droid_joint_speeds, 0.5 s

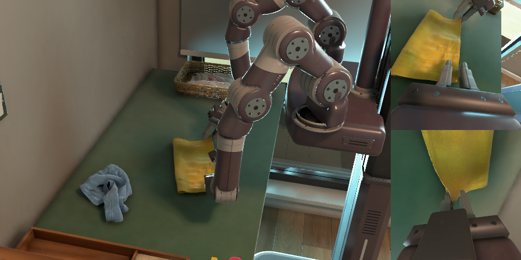R joints -12 43 59 90 0 -42 -96, 405 -115 810, 49 11 -86, 82 28 50, 21. L joints 29 44 92 41 -105 -61 -172, 321 118 818, 22 -84 -49, -95 -30 9, 22. Torso joints 801. Base. Camera 127 1312 1744, 19 -83 -53, -97 -24 2

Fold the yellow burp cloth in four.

[-0.01, -0.15, 0.02, 0.15, 0.03, 0.00, 0.00, 0.62, 0.04, -0.62, 0.15, 0.56, 0.24, 0.14, 0.28, 0.63, 0.000, 0.000, 0.000, 0.000]
